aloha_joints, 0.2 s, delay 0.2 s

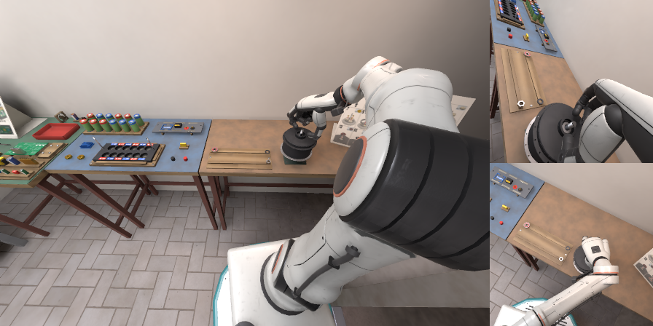R joints 37 -4 106 18 76 -103, 517 -172 988, 5 -2 -100, 86 52 3, 26, tips 23 34 155, 23 100 156, 9 62 105, -14 57 91, -31 56 82. Torso joints 352. Base. Head -9 49. Camera 18 144 1415, 65 -10 -75, -15 -99 0
[0.641, -0.062, 1.855, 0.311, 1.329, -1.804, 0.19, 0.023, 0.034, 0.155, 0.023, 0.100, 0.156, 0.009, 0.062, 0.105, -0.014, 0.057, 0.091, -0.031, 0.056, 0.082, 0.352, 0.000, 0.000, 0.000, -0.151, 0.851]

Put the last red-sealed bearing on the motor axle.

[0.636, -0.066, 1.843, 0.302, 1.340, -1.793, 0.15, 0.024, 0.038, 0.155, 0.024, 0.095, 0.156, 0.009, 0.062, 0.106, -0.014, 0.057, 0.093, -0.030, 0.056, 0.084, 0.352, 0.000, 0.000, 0.000, -0.151, 0.852]
